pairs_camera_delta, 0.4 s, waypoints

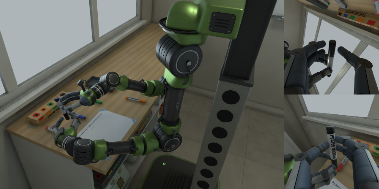R -344 45 990, -95 31 -6, -23 -55 80, 9, tips 0 -12 143, 12 14 146, -12 14 146. L -332 104 1021, -23 -57 79, -95 31 -5, 28, tips 0 23 146, 12 -22 147, -12 -22 147. Base. Camera 1583, 4 -82 -57

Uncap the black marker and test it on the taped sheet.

R: position x=+2 y=-1 z=+0 grip=-9 thumb thumb_x=+0 thumb_y=+37 thumb_z=-26 index index_x=+0 index_y=-35 index_z=-21 middle middle_x=+0 middle_y=-35 middle_z=-22 | L: position x=+0 y=+0 z=+0 thumb thumb_x=+0 thumb_y=+0 thumb_z=+0 index index_x=+0 index_y=+0 index_z=+0 middle middle_x=+0 middle_y=+0 middle_z=+0 | base forward=+0 left=+0 turn_left=+0.0
